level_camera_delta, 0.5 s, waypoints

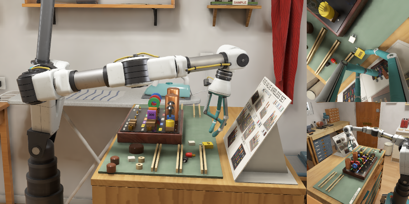R 212 454 1452, -23 97 -4, 97 23 7, 65, tips 0 54 154, 27 16 200, -27 15 199. Base. Camera 527, 0 23 97, 100 -1 0

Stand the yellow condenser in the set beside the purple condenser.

R493545498503501498499t500500500i500501500m500500500 B500500500
